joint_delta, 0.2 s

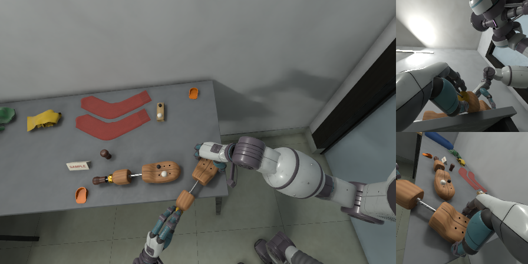R joints 17 17 -23 132 3 -79 16, 510 -75 27, 7 2 -100, 96 25 7, 77, tips 22 7 153, 30 105 155, 7 104 154. L joints 14 34 -21 86 -12 80 56, 450 154 28, 25 -97 1, -9 -3 -99, 28, tips 21 -33 153, 34 -81 154, 9 -81 155. Torso joints 480. Base. Camera 282 110 813, 41 -27 -87, -67 -74 -8

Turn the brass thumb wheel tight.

R498501501499498506500485t500532497i500481498m500488498 L441530487568597335644499t500500500i500499500m500500500 B500500500
